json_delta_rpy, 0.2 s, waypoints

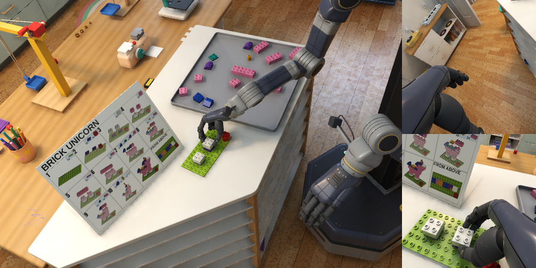R 591 -243 40, 42 23 -88, 48 -88 0, 27, tips 14 26 124, 24 68 125, 6 68 125, -10 43 56, -22 42 51. L 516 232 235, 0 0 -100, -100 0 0, 96, tips 15 12 123, 21 -106 124, 4 -106 125, -13 -107 122, -28 -104 102. Base. Camera 909 553 1139, -22 -59 -78, -86 49 -14

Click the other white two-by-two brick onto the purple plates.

{"right": {"position": {"x": 1.0, "y": 0.1, "z": -1.7}, "rotation": {"roll": 0.0, "pitch": 0.1, "yaw": -1.0}, "grip": 0.13, "thumb": {"thumb_x": 1.0, "thumb_y": 13.1, "thumb_z": -3.2}, "index": {"index_x": -0.3, "index_y": -6.2, "index_z": -0.8}, "middle": {"middle_x": -0.3, "middle_y": -6.4, "middle_z": -2.3}, "ring": {"ring_x": -0.2, "ring_y": -0.2, "ring_z": 0.4}, "little": {"little_x": 0.4, "little_y": 0.0, "little_z": 0.1}}, "left": {"position": {"x": 0.2, "y": -0.3, "z": -0.1}}}
